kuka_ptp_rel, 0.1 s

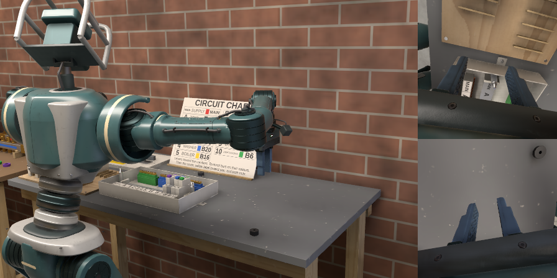R joints 117 83 -112 109 -85 94 -65, 381 -427 144, 0 0 -100, -100 0 0, 30. L joints 94 64 -93 132 -88 89 -23, 336 230 110, 0 -1 -100, 100 -1 0, 58. Torso joints 406. Base. Camera -846 -1101 569, 79 57 -23, 57 -82 -3

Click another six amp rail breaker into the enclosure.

R: PTP_REL {A1 -0.29, A2 0.06, A3 -0.21, A4 0.07, A5 -0.21, A6 -0.45, A7 -0.01}
L: PTP_REL {A1 -1.25, A2 5.27, A3 0.60, A4 -0.47, A5 -0.88, A6 0.15, A7 -5.71}
SET_torso({t1 2.9})
